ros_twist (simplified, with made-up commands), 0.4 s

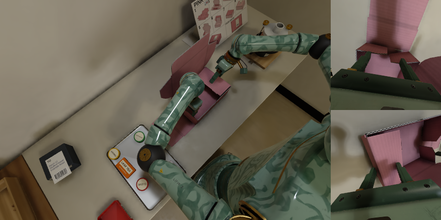R 523 -198 78, 5 43 -90, -10 90 42, 56. L 489 26 88, 0 0 -100, 100 10 0, 81. Base. Camera 286 287 827, 32 -22 -92, -62 -79 -3

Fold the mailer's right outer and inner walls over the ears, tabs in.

right_twist: {linear: {x: 0.009, y: 0.005, z: -0.048}, angular: {x: -0.66, y: -0.57, z: -0.12}}
right_gripper: {position: 0.045}
left_twist: {linear: {x: -0.001, y: -0.001, z: -0.001}, angular: {x: 0.00, y: 0.00, z: 0.00}}
left_gripper: {position: 0.082}
cmd_vel: {linear: {x: 0.000, y: 0.000}, angular: {z: 0.000}}
